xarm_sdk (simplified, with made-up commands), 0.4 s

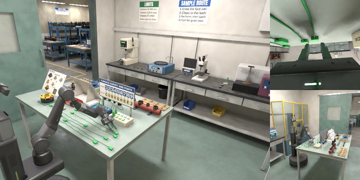R 570 -309 40, -1 -82 -57, 100 -1 0, 34. Base. Camera -378 -1281 948, 73 58 -36, 63 -77 4
arm.set_servo_cartesian([569.8, -308.8, 40.4, 179.9, 55.1, 89.2])
arm.set_gripper_position(262)
base.move(0.0, 0.0, 0.0)

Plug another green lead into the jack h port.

arm.set_servo_cartesian([570.2, -332.4, 16.7, 179.9, 55.0, 88.8])
